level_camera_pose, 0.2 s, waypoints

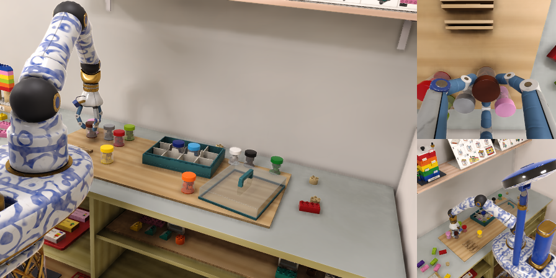R -423 554 1452, 0 100 0, -63 0 78, 38, tips 0 -28 145, 23 13 145, -23 12 145. Base. Camera 625, 3 36 93, 100 -10 0
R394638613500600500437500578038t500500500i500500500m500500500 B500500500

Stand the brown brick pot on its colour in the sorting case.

R396628613500600500437500578023t500517493i477487488m522488488
